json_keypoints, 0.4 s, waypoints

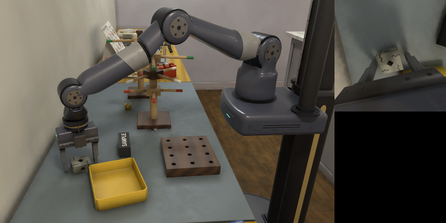R 663 243 821, 1 0 -100, -92 -38 0, 77. Base. Camera 462 1009 1323, -7 -91 -40, -100 7 1
{"arm": {"points": [662.4, 243.5, 940.8, 708.1, 261.7, 821.0, 617.9, 224.5, 820.6]}, "base": [0.0, 0.0, 0.000]}

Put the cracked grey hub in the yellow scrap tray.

{"arm": {"points": [662.2, 243.5, 940.2, 689.4, 254.1, 820.3, 636.3, 232.2, 820.1]}, "base": [-0.1, -0.1, 0.000]}
